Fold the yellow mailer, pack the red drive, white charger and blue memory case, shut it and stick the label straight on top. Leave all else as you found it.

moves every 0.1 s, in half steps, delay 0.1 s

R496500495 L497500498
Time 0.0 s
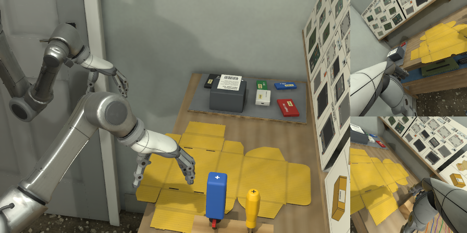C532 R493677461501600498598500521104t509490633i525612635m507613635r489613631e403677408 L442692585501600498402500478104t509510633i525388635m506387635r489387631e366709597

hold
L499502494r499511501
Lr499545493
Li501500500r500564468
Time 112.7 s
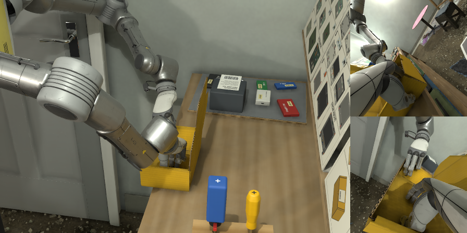C532 R497718519501600500533499594043t514523633i526585635m506580635r489544564e451613435 L496715556532591473530517594018t516466633i526430635m508433633r489453561e441639650

Rt499498500i500497500m500502500r500500501 L503498507t500465484
Rt499497501r500499502 L503496502t499466485m498519491
Rr500499503 Lt499466485
Rt499497501i500498501m500501501r500499503 Lt499466485
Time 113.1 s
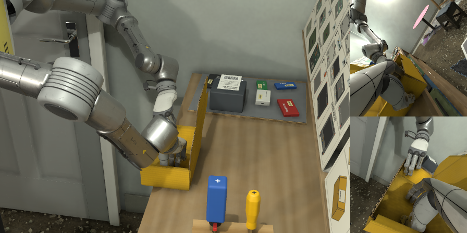C532 R497718520501600501533499594044t514523633i526585635m506582635r489544565e451613436 L496715557532591473529517594017t516465633i526430635m507433634r489453561e440639650

Rr500500503 Lt499466485
Rt499496501 Lt499464484i496522492m498520491
Rr500500502 Lt499464484
Ri500499500m500502500 Lt499464483m499519490
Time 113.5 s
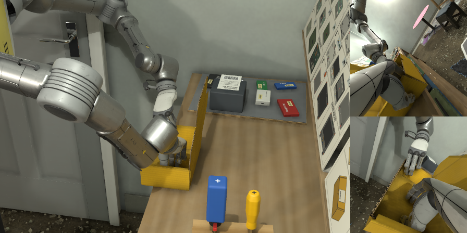C532 R497718520501600501533499594043t514523633i526584635m506582635r489544568e451613435 L496715557532591473529517594014t516465633i525434635m505436633r489453560e440638650

L501502496t499463483m502519490
Rr500500501 L500506493t498463483i498519492
L500508493t498463482
L500510493t498462482i498517493m505517490
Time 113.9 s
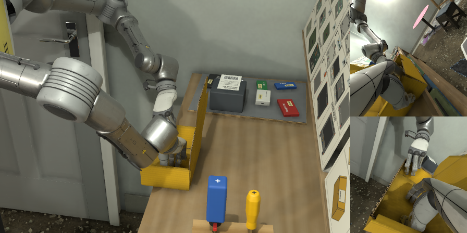C532 R497718520501600501533499594044t514523633i526584635m506583635r489544569e451613435 L496714557532591474529517594011t516465634i524437634m501439633r489453560e440638650

L501508496t497462482
L501506498t497462482
L502504501t496462482m505517490
Rt499495501 L503500502t496462482m505518489
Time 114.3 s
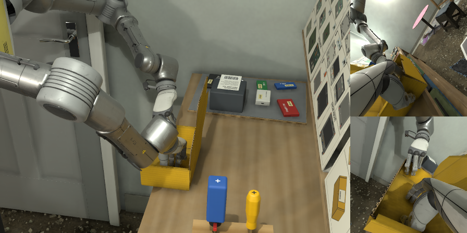C532 R497718520501600501533499594044t514524633i526585635m506583635r489544570e451613435 L496714557532591474530517594011t516465634i524437634m501439632r489453560e440639650

L502500504t495463482
L502498504t494464482m502517490
Lt494464482
L503496502t493465483
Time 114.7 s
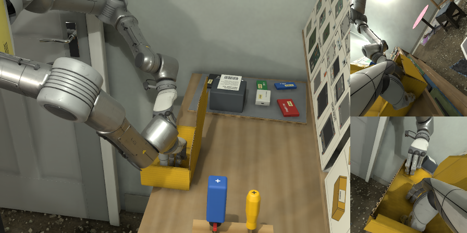C532 R497718520501600501533499594044t514524633i526585635m506583635r489544570e451613435 L496714557532591473530517594010t516464633i524437634m502439633r489452561e440638650

Lt493465483m504519488
Lt494463482i498518492m504521487
L502498501t494463482m503520488
Lt494464483m499516491
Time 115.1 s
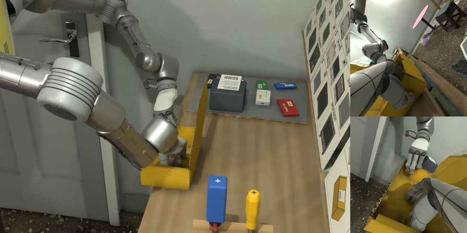C532 R497718520501600501533499594044t514524633i526585635m506583635r489544570e451613435 L497714558532591474530517594003t517462633i524442633m507442632r489452561e440638650

Lt493466484i499513495m498512494
L498504496t491473489i499509497m500510495
L498510492t491478491i499507497m501510495
L496516488t492481493i499505498m501509496
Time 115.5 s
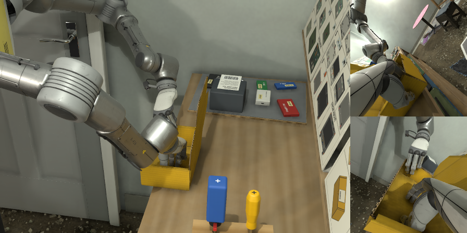C532 R497718520501600501533499594044t514523633i526585635m506583635r489544570e451613435 L497714558533591474529517594004t517462633i524441634m506441632r489453561e440638651

L496520488t493483494i500504498m499506497
L496522485t493484495i500503499m499504498
Lt494484495i500502500
L496522488t501484495m500502499
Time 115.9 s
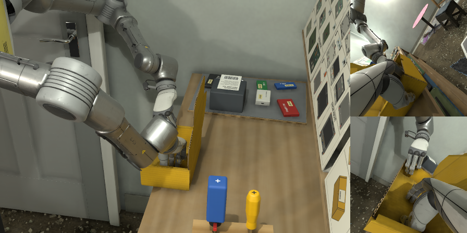C532 R497718520501600501533499594044t514523633i525584635m506583635r489544570e451613435 L497714557534590473530517594005t516463634i525442633m506442632r489453560e440639650

Lt501484495m500502500
L496522488t501484496m500501500
Lt501485496
L497522486t501485496
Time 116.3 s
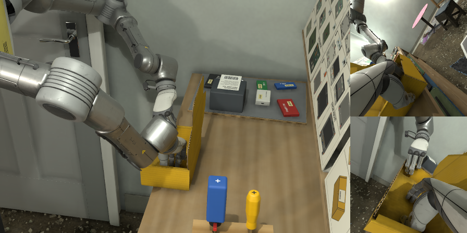C532 R497718520501600501533499594044t514523633i525584635m506583635r489544570e451613435 L497714557534590474530516594005t516463634i525441634m507442633r489453560e440639650

Lt501485496e489496512
L496522485t501486496e500476510
L496522485500496507500t501486496e510464507
L497522483t501485496i500501499e508466506
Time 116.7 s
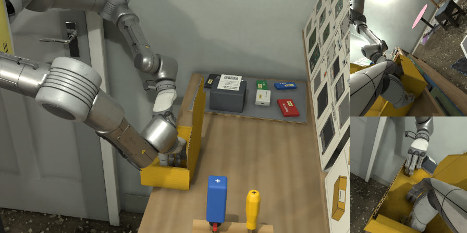C532 R497718520501600501533499594044t514523633i525584635m506583635r489544570e450613435 L496714557534590473531517594006t516464634i525441634m507442633r489453560e442635650

Lt501485496e507472504
Lt501485496
Lt501485496e484514513
Lt501486496
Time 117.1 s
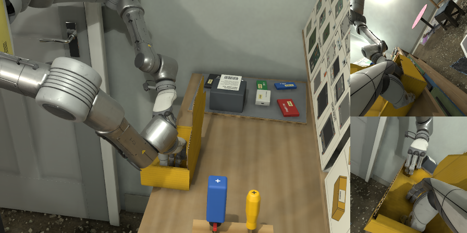C532 R497718520501600501533499594044t514523633i525585635m506583635r489544570e450613435 L497715557535590473531517594006t516463634i525441634m507442633r489453560e449624647

Lt501486496
Lt501486496
R497528491t499498501i500495500m500498500 Lt501484495i499503499m500502499
R497510498502502501500t500510499i500489499m500492499r500500499 L495520482t503472489i498509497m499508496r500501501
R496490507502506501500t502524494i499482497m500485496r500500497 L496518485t505461481i497515494m499513493
R497484508t504538486i498476494m500480493 Lt505461480i498514493r500501500
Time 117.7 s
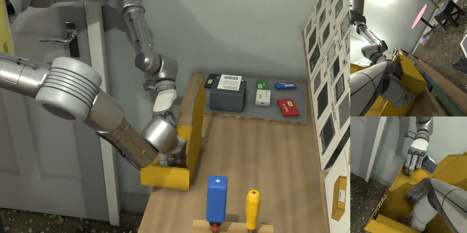C532 R497718520501600501533499594041t514524634i525582635m506581635r489544570e450613435 L497715557535590473531516594005t516463634i524441634m507442633r489453560e450622647

R501488503t503530488m500483494r500500497 Lt505461480i498516492m499514492
R500498500t496480506i501510503m500508504r500500504 Lt505462480
Lt505462480i496515493
Lt505462480
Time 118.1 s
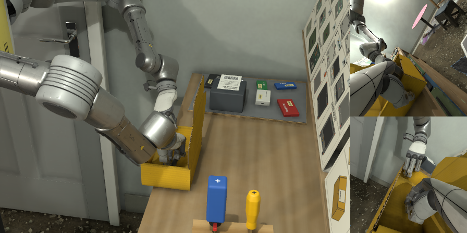C532 R496715521501600501535499593000t519552626i524565632m507563630r489544567e450611434 L497714557535590472531517594003t517461633i527441634m508442633r489453560e450623647

Lt505462480
R499502497500500500500 L495502489501498503500t505462481i498516493
Lt505462481
Lt505463481m497515492
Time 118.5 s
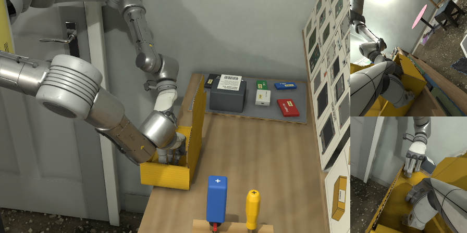C532 R496715521501600501535499594036t514525634i525577635m506577635r489544571e450611434 L497714557535590473532516593003t517460633i524440634m508441633r489453561e449623647

Lt505463480
Lt505463480m499516491
R497506498499500502500 L488506489503492507500t504467483i496515493m504514492
R499512497496500502500 L481512489503488509500t503473488i497512495m505511494
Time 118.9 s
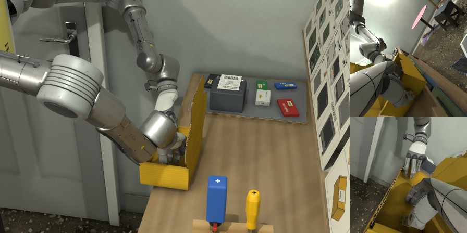C532 R496715521501600501535499594036t514525634i525577635m506577635r489544571e450611434 L498714557535590472532517593003t517460633i526440634m501441633r489453560e449623647

R499512497496500502500 L480512491503488509500t503472488m503512494e468522526
R499508497 Lt503468485i497515494
Lt504464482i497516492m499515492
Lt505462480i496517492m500516491
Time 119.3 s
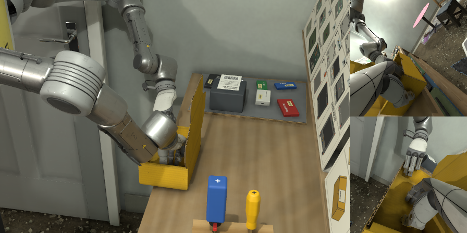C532 R497717521500600499535501594036t514525634i525577635m506577635r489544571e451610437 L496714557534590474528517594004t517461633i525440634m506441634r489453560e449622647

Lt504463480
Lt505463480m497514492
Lt504463481m502516491
L491512489t504463481
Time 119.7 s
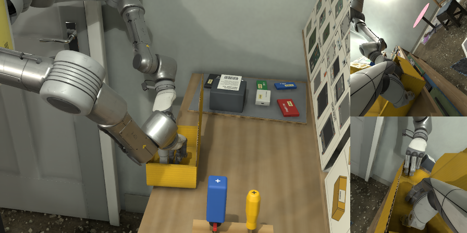C532 R497717521500600499535501594036t514525634i525577635m506577635r489544571e451610437 L496715557533591474528517594003t517460633i521440634m503442633r489453559e449622648

Lt504463481m498514492
R494502498 Lt504463481m496513493
R492500497 Lt504463481i500517492
R494500498 Lt504463481m501515491
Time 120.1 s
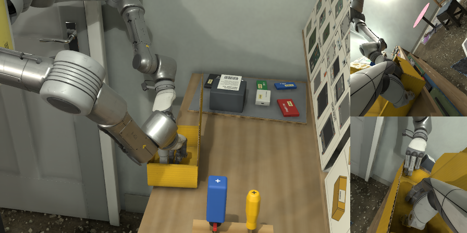C532 R496716521500600499535501594036t514525634i525577635m506577635r489544571e451610436 L496715557534590474528517594003t517460633i521440634m504442633r489453559e449622648

Lt503463481
Lt503463481i498518491m498514492
Lt503463481m496513493
Lt504463481m496513493
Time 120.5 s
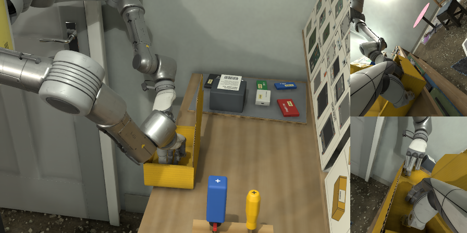C532 R496716521500600499536501593036t514525634i525577635m506577635r489544571e451609436 L496714557534590473528517594003t517460633i525440634m510441633r489453560e449622648

Lt504463481 B505502500
Lt504463481 B514505500
Lt504463481m497514492 B523508499
Lt504463481 B532510499
